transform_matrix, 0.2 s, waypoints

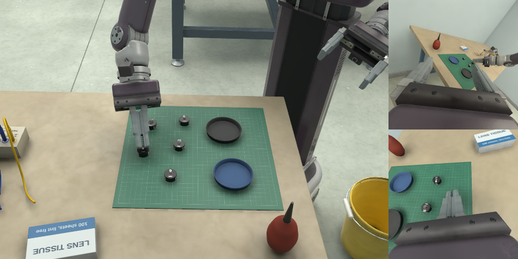R 642 32 886, 46 62 -63, 80 -60 0, 4. L 282 268 1007, 99 -1 -14, 2 -97 25, 94. Camera 1021 487 1464, -56 -47 -68, -66 75 3
right matrix: 0.385 0.799 0.463 0.642 0.504 -0.602 0.619 0.032 0.773 -0.005 -0.634 0.886; gripper: 0.004
left matrix: 0.140 0.023 0.990 0.282 0.249 -0.969 -0.013 0.268 0.958 0.248 -0.141 1.007; gripper: 0.094

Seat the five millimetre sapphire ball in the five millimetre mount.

right matrix: 0.379 0.799 0.467 0.642 0.505 -0.601 0.619 0.031 0.776 0.001 -0.631 0.883
left matrix: 0.139 0.022 0.990 0.282 0.248 -0.969 -0.013 0.268 0.959 0.247 -0.140 1.007
